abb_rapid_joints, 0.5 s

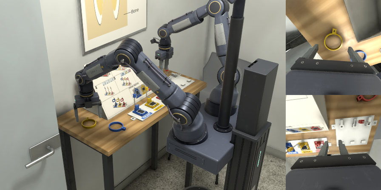R joints -16 25 -11 100 -18 59 17, 458 -193 993, 0 0 -100, -1 -100 0, 34. L joints 9 37 -6 84 -19 55 -37, 521 338 911, 0 -1 -100, -55 -83 0, 100. Torso joints 522. Base. Camera -602 1306 1868, 55 -68 -50, -78 -63 0
T_ROB_R: MoveAbsJ [-16.4,24.7,-10.8,99.5,-17.7,59.4,16.6], vmax, fine, tool0;
T_ROB_R: g_MoveTo 33.7;
T_ROB_L: MoveAbsJ [9.0,37.4,-6.4,84.1,-18.7,55.0,-37.3], vmax, fine, tool0;
T_ROB_L: g_MoveTo 100.2;
Set_torso [521.5];
Set_base [0.0,0.0,0.0];

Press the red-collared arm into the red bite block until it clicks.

T_ROB_R: MoveAbsJ [-1.6,28.8,-13.0,93.2,-16.0,55.9,-0.4], vmax, fine, tool0;
T_ROB_R: g_MoveTo 38.7;
T_ROB_L: MoveAbsJ [9.0,37.4,-6.4,84.2,-18.8,55.0,-37.2], vmax, fine, tool0;
Set_base [0.2,-0.1,0.0];
